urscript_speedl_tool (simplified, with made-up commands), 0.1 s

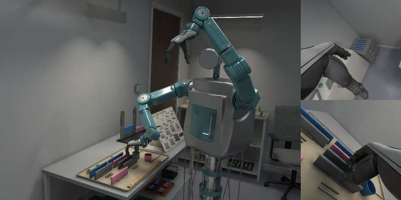R -100 674 1612, -19 98 10, -87 -21 45, 21, tips 16 29 124, 21 64 125, 4 64 125. L 122 44 1180, 0 100 0, 84 0 55, 96, tips 15 12 123, 21 -106 124, 4 -106 125. Base. Camera 750, 1 18 98, 100 -4 0

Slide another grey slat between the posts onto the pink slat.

right: speedl(in_tool([0.006, -0.016, 0.059, 0.00, 0.00, 0.00]), a=5)
right: rq_move(210)
right: set_thumb([0.000, -0.066, 0.010])
right: set_index([0.004, 0.039, 0.010])
right: set_middle([0.000, 0.008, 0.010])
left: speedl(in_tool([0.000, 0.000, 0.000, 0.00, 0.00, 0.00]), a=5)
left: rq_move(0)
left: set_thumb([0.000, 0.000, 0.000])
left: set_index([0.000, 0.000, 0.000])
left: set_middle([0.000, 0.000, 0.000])
set_base([0.000, 0.000, 0.00])
